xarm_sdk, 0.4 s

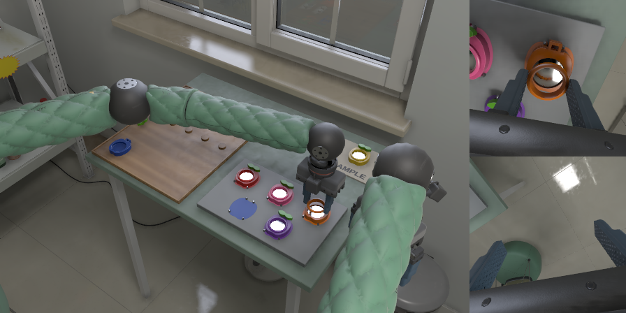R 774 -525 269, 0 0 -100, 0 -100 0, 110. L 912 -236 60, 0 0 -100, 30 -95 0, 49. Camera 274 -820 995, 41 62 -67, 82 -57 -2
right.set_servo_cartesian([774.1, -524.7, 268.9, -180.0, 0.1, 0.0])
right.set_gripper_position(850)
left.set_servo_cartesian([912.4, -235.8, 60.0, -179.9, 0.0, 17.5])
left.set_gripper_position(376)

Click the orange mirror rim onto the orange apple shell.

right.set_servo_cartesian([774.2, -524.9, 268.8, -180.0, 0.2, -0.1])
left.set_servo_cartesian([912.3, -236.0, 43.6, -179.9, 0.0, 17.5])
left.set_gripper_position(350)
